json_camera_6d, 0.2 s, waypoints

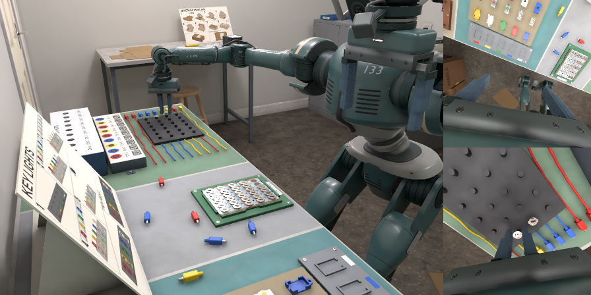R -211 -140 1451, 3 91 42, -99 -3 13, 20. L 238 -56 581, 3 91 41, -54 -33 77, 110. Base. Camera 501, -3 -91 -41
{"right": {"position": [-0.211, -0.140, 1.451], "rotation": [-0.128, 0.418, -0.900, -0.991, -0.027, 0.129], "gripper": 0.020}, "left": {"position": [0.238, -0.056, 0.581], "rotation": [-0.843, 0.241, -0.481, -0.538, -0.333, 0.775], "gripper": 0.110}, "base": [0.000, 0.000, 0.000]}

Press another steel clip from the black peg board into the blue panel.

{"right": {"position": [-0.199, -0.144, 1.423], "rotation": [0.029, 0.417, -0.908, -0.999, 0.037, -0.014], "gripper": 0.000}, "left": {"position": [0.238, -0.056, 0.581], "rotation": [-0.843, 0.241, -0.481, -0.538, -0.333, 0.775], "gripper": 0.110}, "base": [0.000, 0.000, 0.000]}
